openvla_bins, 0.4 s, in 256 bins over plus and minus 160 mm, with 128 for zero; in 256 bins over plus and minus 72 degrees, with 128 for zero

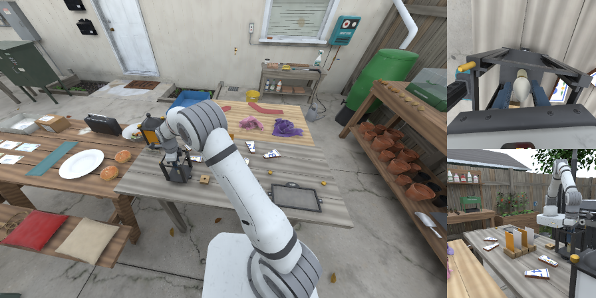R -254 85 816, 0 69 72, -10 -72 69, 39. Base. Camera 760, 0 -69 -72

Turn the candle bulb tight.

128 128 128 128 69 67 91 128 128 128
